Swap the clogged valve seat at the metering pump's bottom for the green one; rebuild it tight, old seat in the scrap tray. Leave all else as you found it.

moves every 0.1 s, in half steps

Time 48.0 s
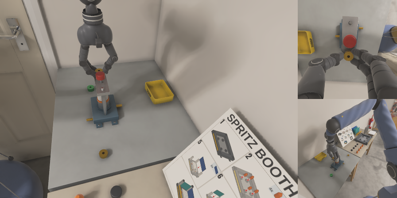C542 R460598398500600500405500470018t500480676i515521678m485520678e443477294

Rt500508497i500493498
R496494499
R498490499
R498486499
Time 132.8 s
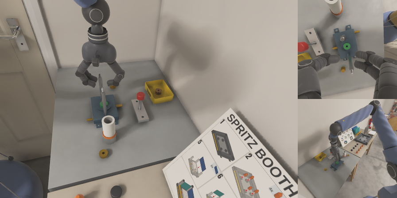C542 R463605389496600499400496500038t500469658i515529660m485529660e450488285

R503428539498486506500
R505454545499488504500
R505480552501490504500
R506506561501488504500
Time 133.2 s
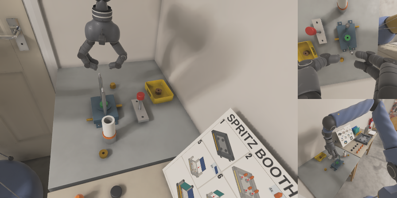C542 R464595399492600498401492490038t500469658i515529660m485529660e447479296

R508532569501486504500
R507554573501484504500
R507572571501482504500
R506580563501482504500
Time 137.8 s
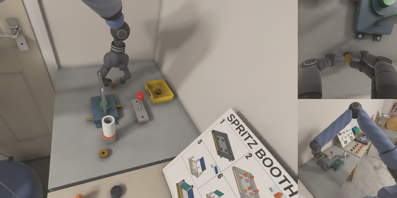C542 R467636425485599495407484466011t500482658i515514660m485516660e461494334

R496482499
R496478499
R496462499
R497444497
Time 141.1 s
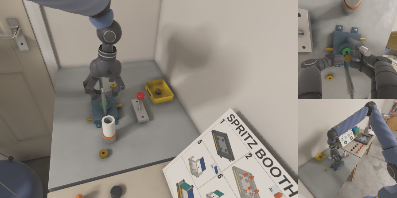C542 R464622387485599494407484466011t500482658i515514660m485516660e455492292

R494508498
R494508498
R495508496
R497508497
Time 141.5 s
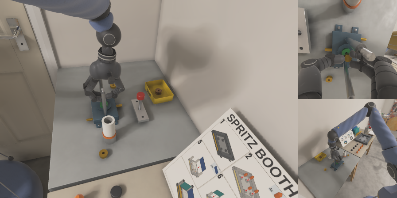C542 R463625386485599494407484466011t500482658i515514660m485516660e456493293

R496508499
R498508499
R498506499
R497504501
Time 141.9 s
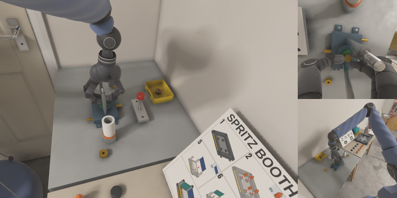C542 R463627386485599494407484466011t500482658i515514660m485516660e457494293

R496502501
R496500499
R498500499
R498502499
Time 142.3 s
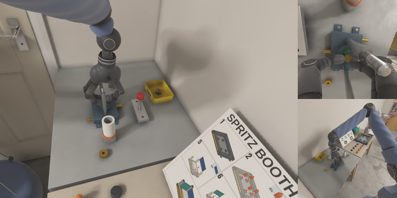C542 R463628386485599494407484466011t500482658i515514660m485516660e457495293

R498502499
R496502499
R496502499
R498504499
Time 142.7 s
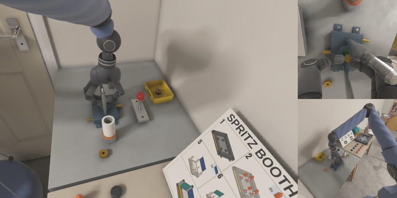C542 R463630386485599494407484466011t500482658i515514660m485516660e457495293

R498504499
R497504501
R497502501
R498496499t500503499
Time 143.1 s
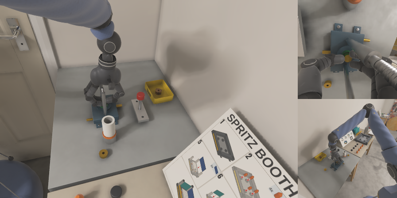C542 R463631386485599494407484466011t500481658i515514660m485516660e458496294

hold
Rm500497499
hold
hold
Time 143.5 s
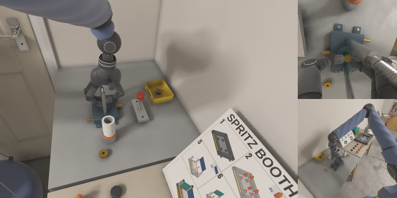C542 R463631386485599494407484466011t500482658i515514660m485516660e458496294

hold
Rt500502499i500498499m500498499
Rt500501500i500499500m500499500
Rt500499500i500501500m500501500
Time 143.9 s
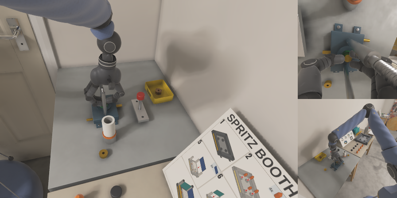C542 R463631386485599494407484466011t500481658i515514660m485516660e458496294

Rt500497500i500503500m500503500
Rt500496500i500504500m500504500
Rt500494500i500508500m500506500
Rt500494500i500509500m500507500
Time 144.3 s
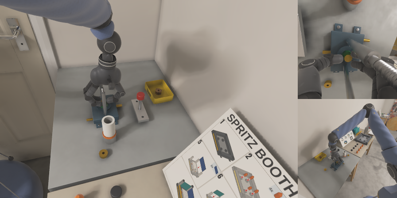C542 R463631386485599494407484466021t500476659i515519660m485521660e458496294

hold
hold
Ri500502500
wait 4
R498494499
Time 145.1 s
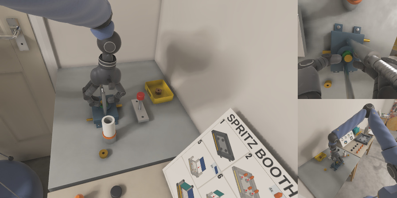C542 R463631386485599494407484466030t500473658i515525660m485525660e458496294

R496484499
R496474499
R497462501
R499458502
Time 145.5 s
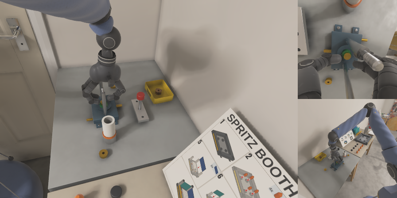C542 R463626386485599495407484466030t500473658i515525660m485525660e456493292

R501472503
R501488503
hold
hold
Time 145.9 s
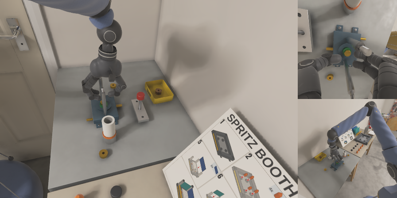C542 R464622387485599494407484466030t500473658i515525660m485525660e455492293

hold
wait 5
R496494499
R496484499t500497500i500503500m500503500
R499468497
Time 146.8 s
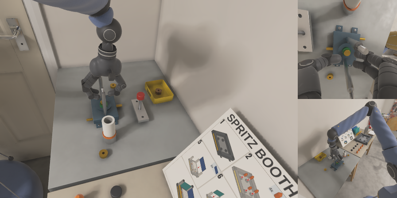C542 R464620387485599494407484466032t500472658i515527660m485526660e454491292

R500448494
R500434487
R504426474
R509424459
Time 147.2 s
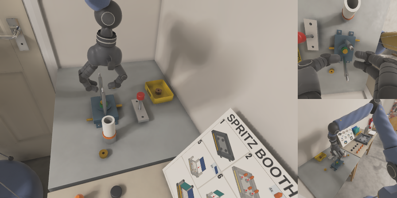C542 R465606382486599495407485466035t500470658i515528660m485528660e449486287

R513432443501502498500e453466454
R517446432501502496500e443458453
R518462422500502492500e434456448
R520480416502504488500e434466442
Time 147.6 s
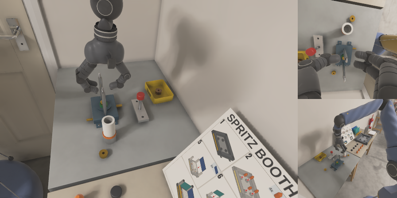C542 R470597367490599497406489467035t500470658i515528660m485528660e437478274

R520498416502506486500e451492435
R517514424502504488500
R514526441501504490500
R507532463500502492500
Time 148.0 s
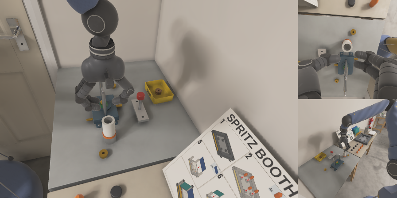C542 R474601353497600500405497470035t500470658i515528660m485528660e428479260

R501530482500502494500
R498522493499500496500
R497510497
hold
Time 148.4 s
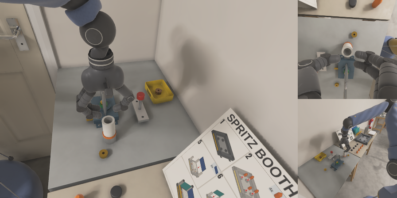C542 R474605351500600500405500470035t500470658i515528660m485528660e429482257

hold
hold
Rt500497503i500503503m500503502
Rt500485513i500516512m500516512
Rt500463520i500538519m500538519
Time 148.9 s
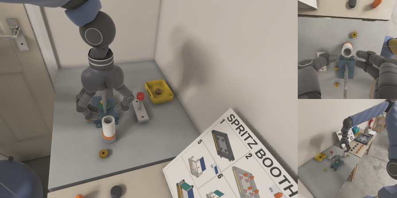C542 R474605351500600500405500470052t500462667i515537668m485537668e429482257

Rt500451516i500548516m500548516
Rt500457507i500542507m500542507
Rt500472498
Rt500486497i500514498m500515498
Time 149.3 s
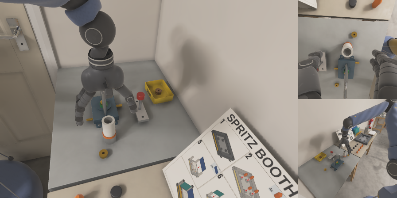C542 R474605351500600500405500470150t500412678i515585679m485585679e429482257

hold
Rm500504499
hold
R498506499t500509500i500492500m500491500
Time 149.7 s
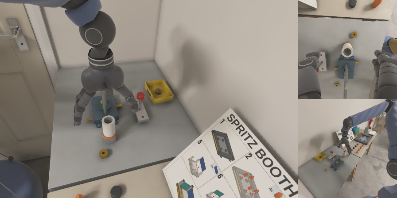C542 R474605351500600500405500470152t500408676i515591678m485590678e429482257

R500522500501502498500t500513500i500488500m500488500
R501544498t500512500i500489500m500489500
R499564497500500500500t500509499i500490499m500490499
R498574499t500507500i500489500m500490500
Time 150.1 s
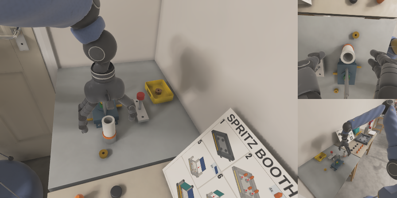C542 R475617351500600500404500471130t500423676i515575678m485575678e434487257

R497572501t500506500i500489500m500489500
R496562501t500506500i500489500m500489500
R496550499t500507500i500489500m500489500
R496536499t500507500i500489500m500489500
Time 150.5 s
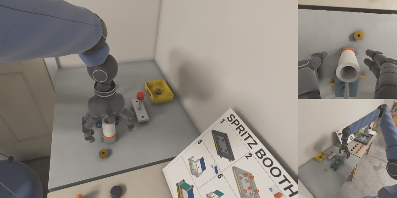C542 R475631351500600500404500471108t500431677i515562678m485562678e441495258

R498522499t500508500i500489500m500489500
R498512499t500508500i500489500m500489500
Rt500509500i500488500m500489500
Rt500509500i500488500m500488500
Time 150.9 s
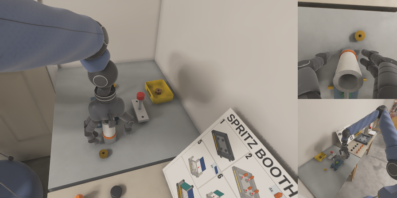C542 R475634351500600500404500471086t500441677i515549678m485549678e443498258

Rt500509500i500488500m500488500
Rt500509500i500495500m500495500
Rt500510500i500495500m500495500
Rt500512500
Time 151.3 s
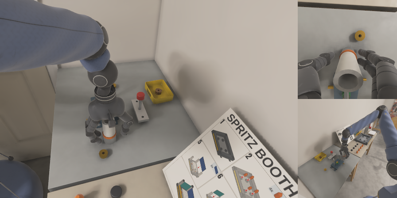C542 R475634351500600500404500471066t500452677i515540678m485541678e443498258

Rt500501500
Rt500503499i500495499m500495499
Rt500505500i500498500m500498500
Rt500505500i500495500m500495500
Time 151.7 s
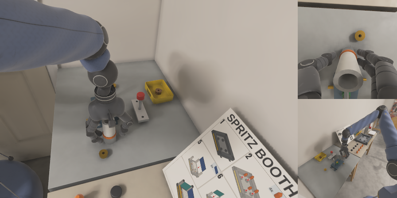C542 R475634351500600500404500471057t500458676i515537678m485537678e443498258

Rt500505500i500495500m500495500
Rt500505500i500495500m500495500
Rt500505500i500495500m500495500
Rt500505500i500495500m500495500
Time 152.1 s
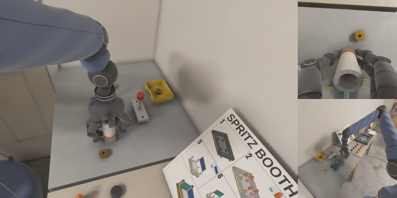C542 R475634351500600500404500471045t500463676i515531678m485531678e443498258

Rt500505500i500495500m500495500
Rt500505500i500495500m500495500
Rt500505500i500501500m500495500
Rt500501500i500502500m500495500
Rt500507498i500493498m500494498
